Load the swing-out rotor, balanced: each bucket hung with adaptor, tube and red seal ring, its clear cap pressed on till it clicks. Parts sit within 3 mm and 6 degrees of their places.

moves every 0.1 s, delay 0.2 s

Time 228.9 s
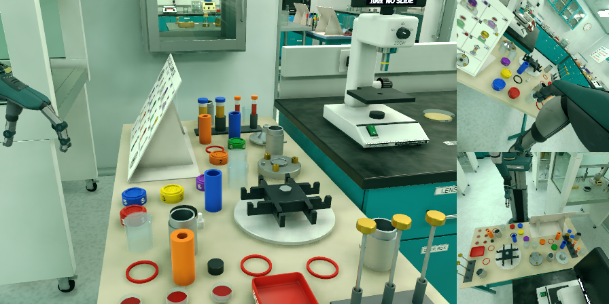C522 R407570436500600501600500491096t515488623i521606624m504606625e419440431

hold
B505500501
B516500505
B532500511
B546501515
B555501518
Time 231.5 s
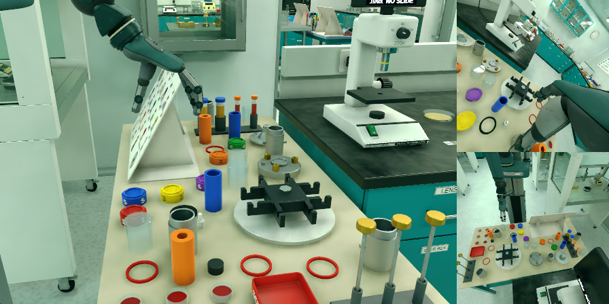C522 R472552441500600501600500500096t515488623i521606624m504606625e446413437

R530457489500503500500
R527457484500504500500
R525456481500504500500
R523454481500504500500
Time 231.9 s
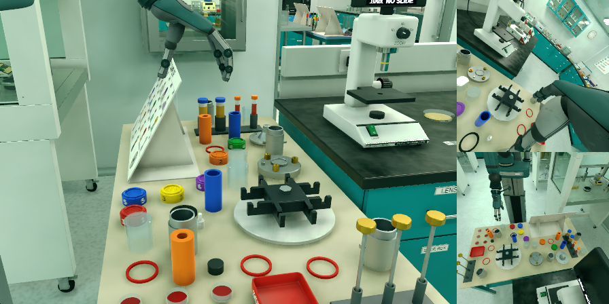C522 R487532438500600500600500496096t515488623i521606624m504606625e429396435

R521452486500503500500
R521451492
R522452496
R522455497
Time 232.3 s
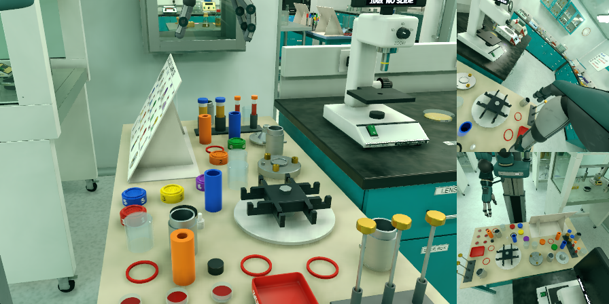C522 R495515432500600501600500492096t515488623i521606624m504606625e419390434

R519465497
R514478498
R508490499
hold
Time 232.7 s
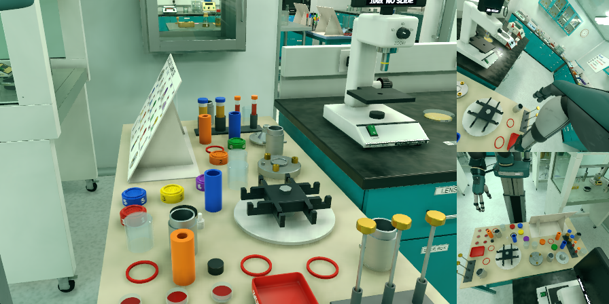C522 R503498431500600500600500492096t515488623i521606624m504606625e411385434

R501500500
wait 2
R500503500
R500507500e500506500
R500511500e499512500
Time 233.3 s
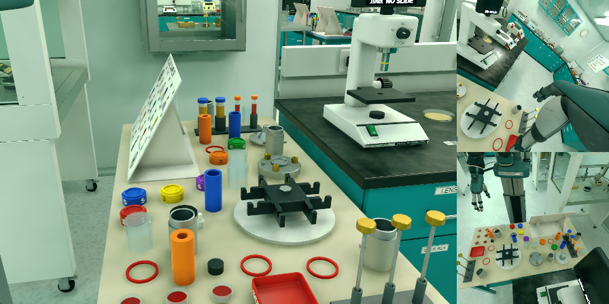C522 R505497431500600500600500492096t515488623i521606624m504606625e411385434

R500516500e498517500
R500520500e499520500
R500524500e501523500
R500528500e503524500
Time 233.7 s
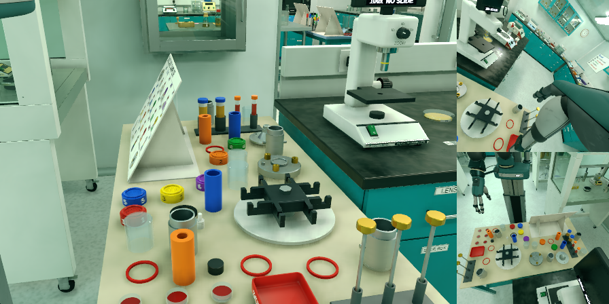C522 R505501431500600500600500492096t515488623i521606624m504606625e411390434

R500527500e503523500
R500524500e501522500
R500521500e499521500
R499521499e499521500
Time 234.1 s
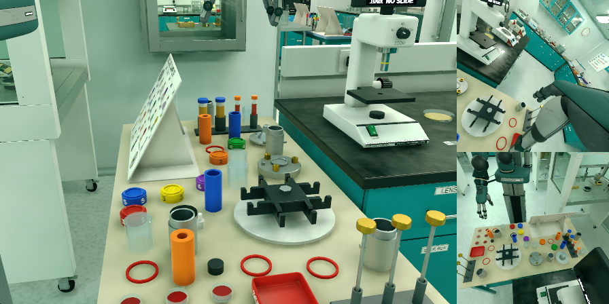C522 R505513431500600500600500492096t515488623i521606624m504606625e412399434

R500520499e499521500
R500521500e500521500
R500521500e500521500
R500520500e499521500
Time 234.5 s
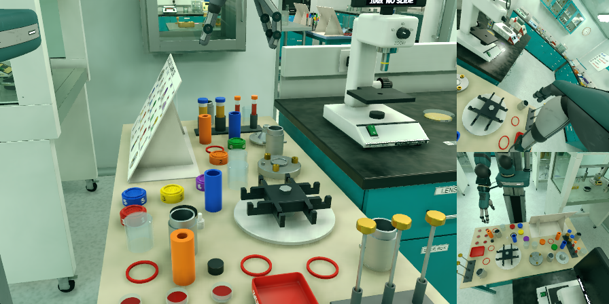C522 R505522431500600500600500492096t515488623i521606624m504606625e412410434

R500521500e499522500
R500523500e500523500
R500522500e499522500
R500521500e499522500
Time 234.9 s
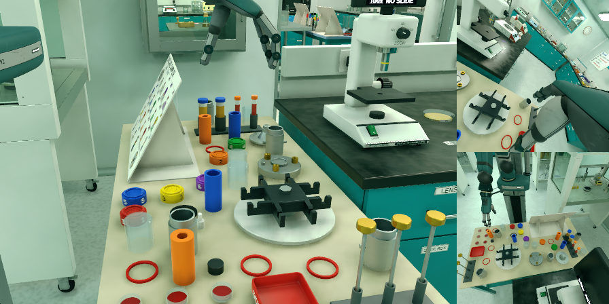C522 R505531431500600500600500492096t515488623i521606624m504606625e412420434

R500521500e500522500
R500522500e500522500
R500523500e501522500
R500523500e500522500
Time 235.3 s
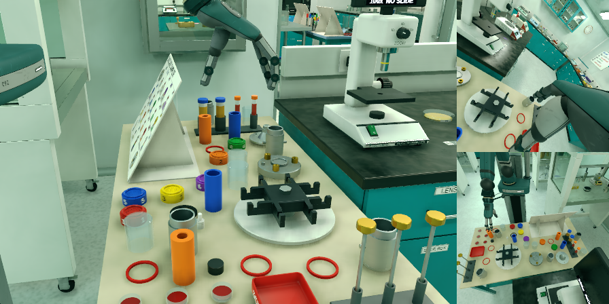C522 R505539431500600500600500492096t515488623i521606624m504606625e412426434

R500522499e500522500
R500521499e499522500
R500521500e499522500
R500522500e500522500
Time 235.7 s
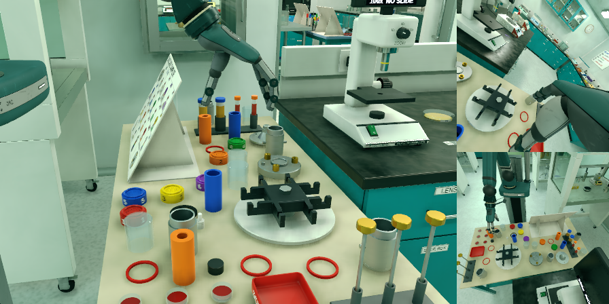C522 R505549431500600500600500492096t515488623i521606624m504606625e412436434

R500521500e499521500
R500517500e497520500
R500512500e496516500
R500507500e497510500
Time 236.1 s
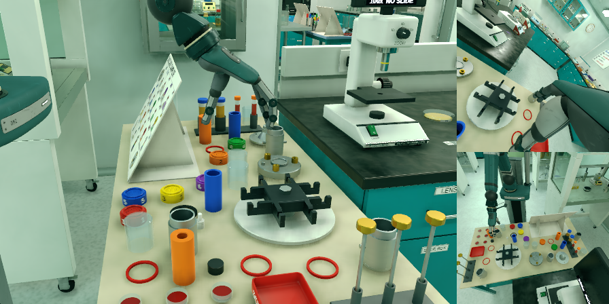C522 R505558431500600500600500492096t515488623i521606624m504606625e412445434

hold
hold
hold
hold
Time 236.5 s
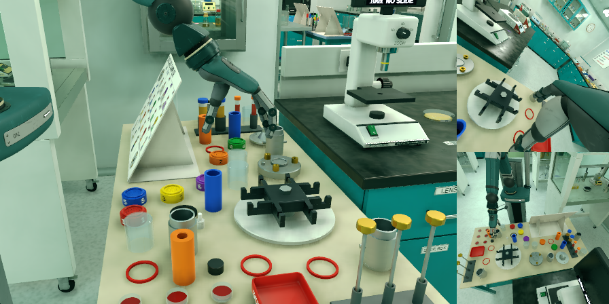C522 R505561431500600500600500492096t515488623i521606624m504606625e410450434

R494506497498498500500
R488514493496497499500
R479524488494495499500
R472532483491493499500
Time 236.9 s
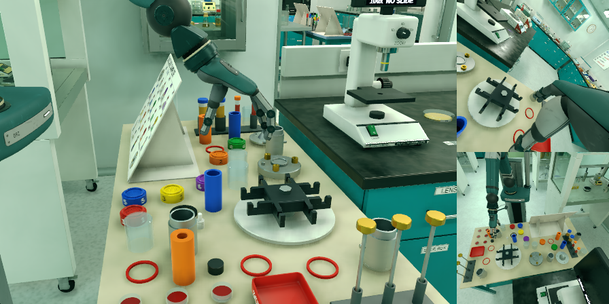C522 R503563430500600498600500494096t515488623i521606624m504606625e410449434

R467537481490492500500
R465539480489492500500t500505501i500495501m500494500
R466538480489492500500t500511501i500488501m500488500
R468536481490493500500t500512501i500486501m500488500
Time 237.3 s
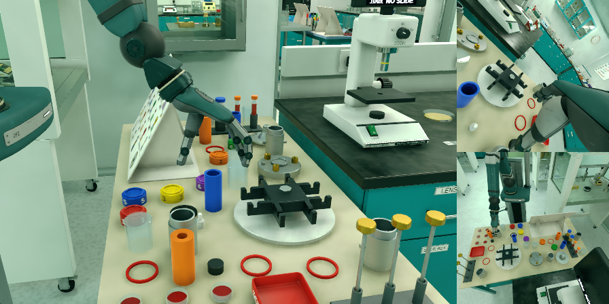C522 R492576423502599487600499504096t515488623i521606624m504606625e412450432

R475528485492495500500t500513500i500488500m500488500
R483519489494496500500t500503500i500499500m500499500
R491510494t500515501i500492501m500494500
Rt500505500i500498500m500499500
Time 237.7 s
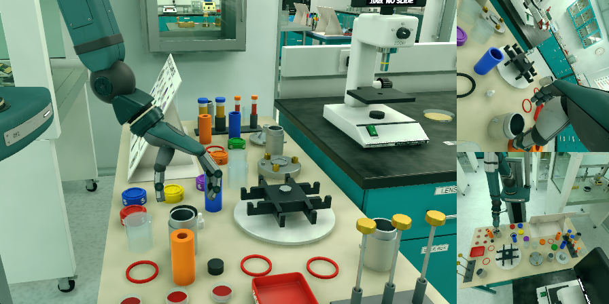C522 R480589416504597474599499513073t515503624i521590626m504592625e419454429

Rt501518499i500489500m500493500
Rt500497499i500500499m500497500
R500501499t500505500i500496500m500495500
R500504499t499492500i500504500m500499500
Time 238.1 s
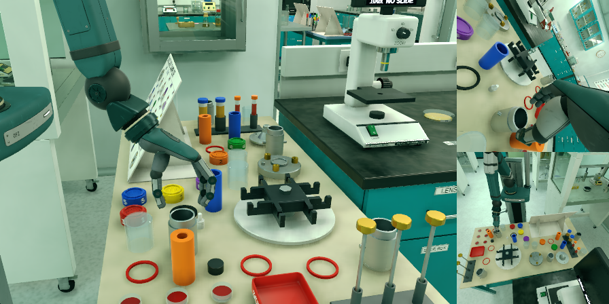C522 R479590415504596472599500514056t516515624i521583626m504588625e421455428

R500509499
R500512499m500501500
R501513500t500505500i500497500m500495500
R500511500t500505500
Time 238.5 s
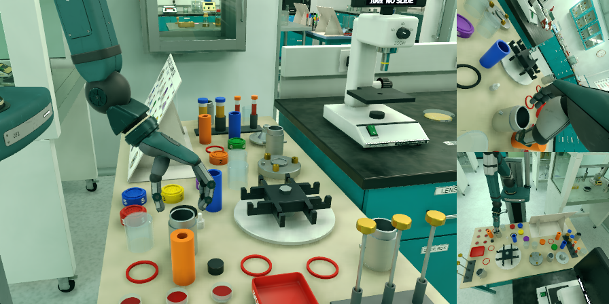C522 R479593415504596472599500514061t515509624i521586626m504586625e423456427

R500509500t500505500m500495500
R500506500t500503500i500496500m500497500
R500503500t500501500i500499500m500499500
R500501500t500503500i500498500m500499500
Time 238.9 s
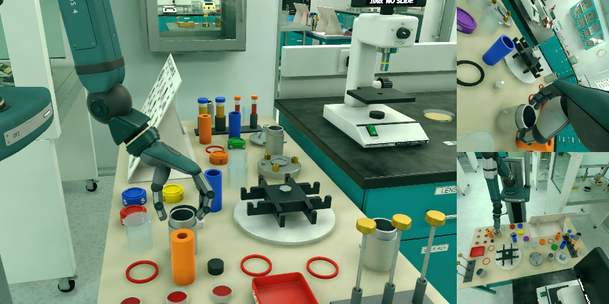C522 R479597415504596472599500514053t515513624i521583626m504581625e427460426

Rt500501500m500499500
Rt500503500i500497500m500498500
Rt500504500i500495500m500495500
Rt500504500i500494500m500495500
Rt500504500i500494500m500495500
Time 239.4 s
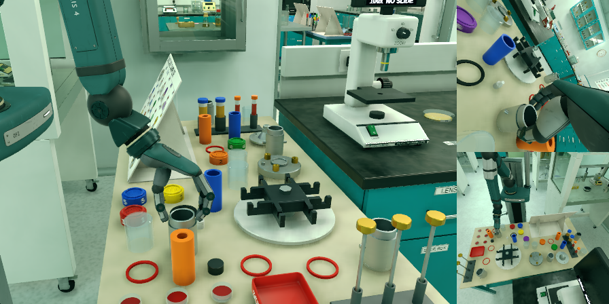C522 R479598415504596472599500514049t515516625i521580626m504579625e428460426

R500500500501501500500t500501500i500498500m500499500
R500500499505506500500t500504499i500497499
R500500498509511501500m500500499
R501500497511514501500t501506499i500496499m500498499
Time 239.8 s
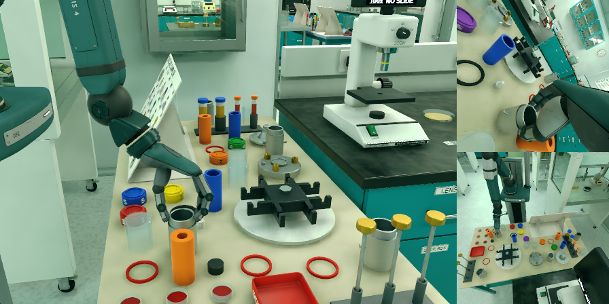C522 R479598415504596473599500514043t515517625i521576626m504575626e428460426

R501499498511515500500t501505500
R501499498511516499500
R500499497511516498500
R500499497511516498500
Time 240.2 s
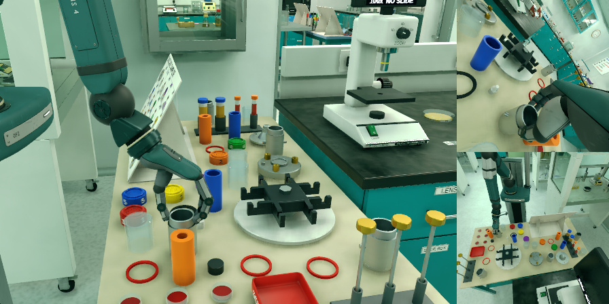C522 R479598415499599486600500495042t515518624i521576625m504575625e428460425

R500500497511516498500
R500500498510516497500
R499500498510515496500
R499500498506510497500
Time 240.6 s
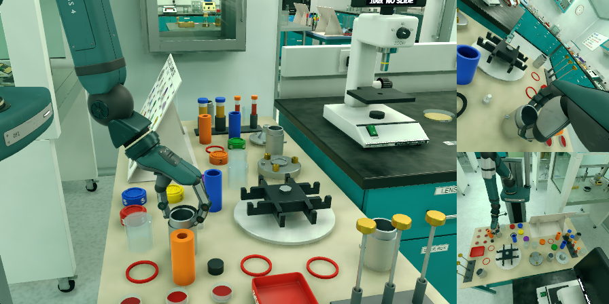C522 R479598414501600502596500472042t515518625i521575625m504575625e427460424

hold
hold
hold
Rt501509498i499493499m500497500
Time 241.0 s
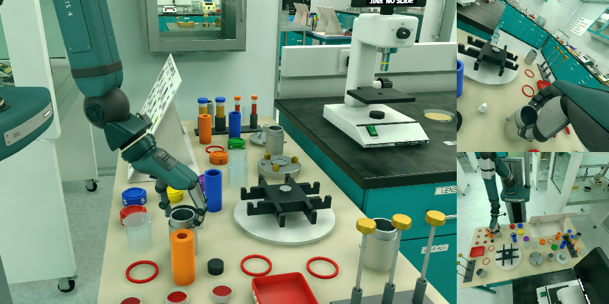C522 R479598414505599511591500458042t515518625i521575625m504575625e428460423

R500501500t502516497i499489498m500495499
R500500500t502520496i499487498m500494499
R500498500i500487498
R501492501i500486498
R504483503500499500500
R510470506500498500500i499486497
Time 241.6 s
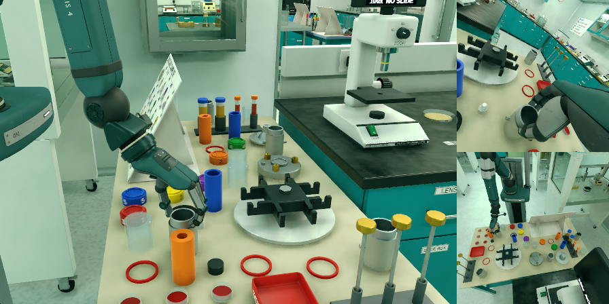C522 R479597414505599511591500459040t516520624i521575626m504574625e427460423

R517461508500497500500
R524461512500495500500
R530468516500494500500
R538480520500494500500
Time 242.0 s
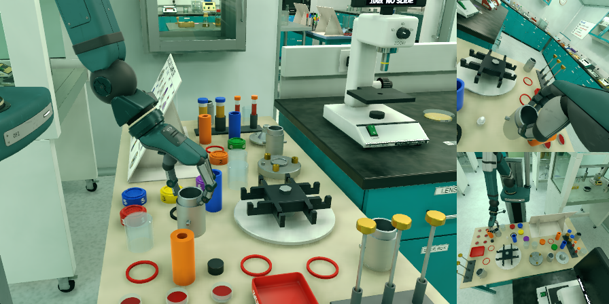C522 R484585417505599511592500462039t515520625i521575626m504574625e419454427

R543490522500494500500
R546495524500493500500
R546495525500493499500
R546495525500494499500
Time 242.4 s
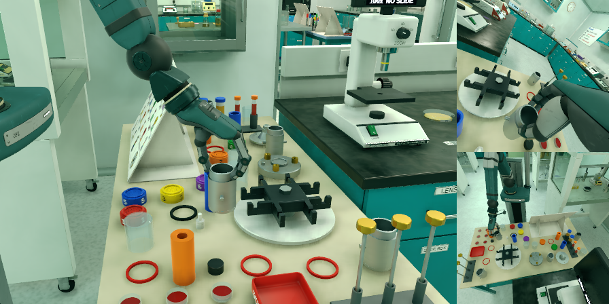C522 R500578424503599511596500470039t515520625i521575626m504574625e418453430

R545496525501495499500
R546496525501495499500
R546496525500495499500
R545497524500495499500
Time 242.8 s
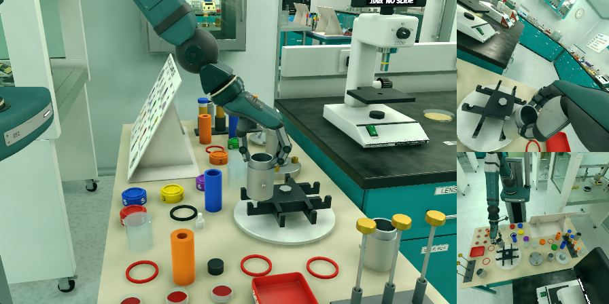C522 R521576436502599512598500480039t515520625i521575626m504574625e430461434

R545499524500496499500
R545503524501497499500
R542506522501497499500
R532508517500497499500
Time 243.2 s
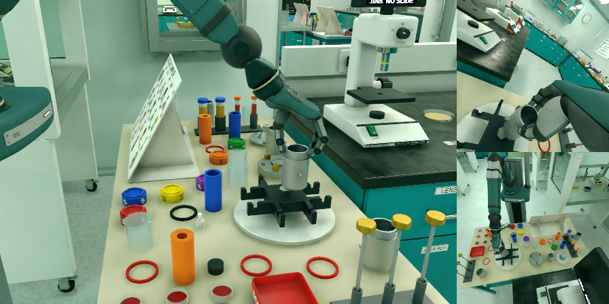C522 R538576444502599512599500485039t515520625i521575626m504574625e437467437

R520506511
R509503505
hold
R500500500t500519495
